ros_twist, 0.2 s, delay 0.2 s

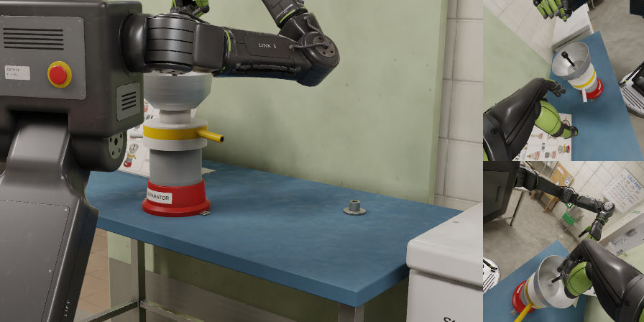R 355 -128 449, 3 21 -98, 9 97 21, 0, tips 21 44 80, 18 46 124, 6 43 75, -10 40 66, -22 39 60. L 492 141 396, -1 0 -100, 0 100 0, 78, tips 15 -1 125, 24 -94 126, 6 -94 126, -10 -40 66, -21 -39 60. Base. Camera -1244 -705 524, 94 26 -22, 27 -96 1

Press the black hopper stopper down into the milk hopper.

right_twist: {linear: {x: -0.009, y: -0.004, z: 0.003}, angular: {x: 0.00, y: 0.00, z: 0.00}}
right_gripper: {position: 0.000}
right_thumb: {thumb_x: 0.000, thumb_y: 0.000, thumb_z: 0.000}
right_index: {index_x: 0.000, index_y: 0.000, index_z: 0.000}
right_middle: {middle_x: 0.000, middle_y: 0.000, middle_z: 0.000}
right_ring: {ring_x: 0.000, ring_y: 0.000, ring_z: 0.000}
right_little: {little_x: 0.000, little_y: 0.000, little_z: 0.000}
left_twist: {linear: {x: 0.002, y: 0.001, z: -0.001}, angular: {x: 0.00, y: 0.00, z: 0.00}}
left_gripper: {position: 0.078}
left_thumb: {thumb_x: 0.000, thumb_y: 0.000, thumb_z: 0.000}
left_index: {index_x: 0.000, index_y: 0.000, index_z: 0.000}
left_middle: {middle_x: 0.000, middle_y: 0.000, middle_z: 0.000}
left_ring: {ring_x: 0.000, ring_y: 0.000, ring_z: 0.000}
left_little: {little_x: 0.000, little_y: 0.000, little_z: 0.000}
cmd_vel: {linear: {x: 0.000, y: 0.000}, angular: {z: 0.00}}
